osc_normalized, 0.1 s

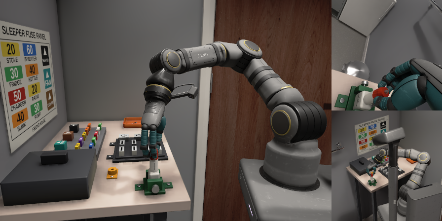R 410 151 969, -1 -1 -100, 20 98 -1, 12, tips 14 26 104, 20 52 105, 5 51 105. Base. Camera 314 629 1188, 14 -96 -24, -99 -15 2

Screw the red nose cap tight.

[-0.003, 0.000, 0.004, 0.004, -0.004, -0.074, 0.67, -0.006, -0.008, 0.000, 0.001, 0.014, 0.000, 0.000, 0.013, 0.000, 0.000, 0.000, 0.000]
